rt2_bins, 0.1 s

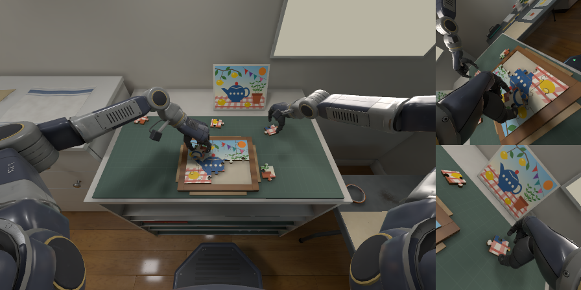R 619 -243 49, 2 1 -100, 96 30 2, 32, tips 15 14 124, 15 80 126, 6 43 74, -10 40 66, -21 39 59. L 476 67 68, -1 -2 -100, 16 99 -3, 27, tips 15 -17 124, 15 -75 125, 6 -43 69, -10 -40 61, -22 -40 56. Base. Head 0 54. Camera 108 0 605, 59 0 -81, 0 -100 0

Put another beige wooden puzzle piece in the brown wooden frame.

0 128 128 128 128 128 128 170 128 128 128 128 128 128 128 128 128 128 128 128 128 128 128 123 116 128 128 128 94 222 128 128 128 128 128 128 128 128 128 128 128 128 128 128 128 128 128 128 128 128
